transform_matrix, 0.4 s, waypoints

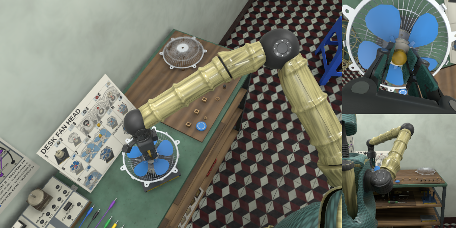R 706 85 174, 0 0 -100, 90 -43 0, 27. Base. Camera 246 274 1201, 43 -30 -85, -71 -70 -11
matrix: 0.432 0.902 0.001 0.706 0.902 -0.432 -0.001 0.085 -0.001 0.001 -1.000 0.174; gripper: 0.027
base: 0.000 0.000 0.000

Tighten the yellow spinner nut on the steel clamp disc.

matrix: 0.973 0.231 -0.002 0.706 0.231 -0.973 -0.002 0.087 -0.003 0.002 -1.000 0.175; gripper: 0.022
